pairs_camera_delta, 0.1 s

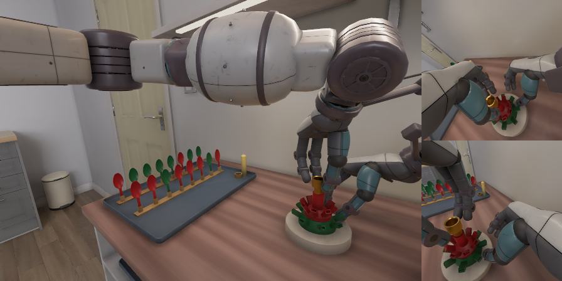R 294 155 487, -52 85 14, -9 -21 97, 40, tips 22 28 154, 34 88 154, 9 89 154. L 231 82 435, 7 97 23, 7 22 -97, 35, tips 22 -30 153, 34 -86 154, 9 -86 154. Base. Camera 323, -7 -97 -23

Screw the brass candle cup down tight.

R: position x=-1 y=+10 z=+2 rotation rx=+0.7 ry=-0.1 rz=+0.1 grip=+2 thumb thumb_x=-9 thumb_y=-1 thumb_z=+0 index index_x=+0 index_y=+0 index_z=+0 middle middle_x=+0 middle_y=+0 middle_z=+0 | L: position x=+1 y=+1 z=+1 rotation rx=+0.0 ry=+0.1 rz=+0.3 grip=-6 thumb thumb_x=+0 thumb_y=-4 thumb_z=+0 index index_x=+0 index_y=+4 index_z=+0 middle middle_x=+0 middle_y=+4 middle_z=+0
